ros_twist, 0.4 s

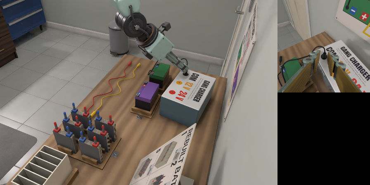R 708 -644 167, 52 -48 -70, -68 -73 -1, 27. Base. Camera -142 -784 715, 71 28 -64, 38 -92 2

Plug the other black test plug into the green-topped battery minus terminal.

twist: {linear: {x: 0.042, y: 0.095, z: 0.085}, angular: {x: 0.44, y: -0.28, z: -0.70}}
gripper: {position: 0.027}
cmd_vel: {linear: {x: 0.000, y: 0.000}, angular: {z: 0.000}}
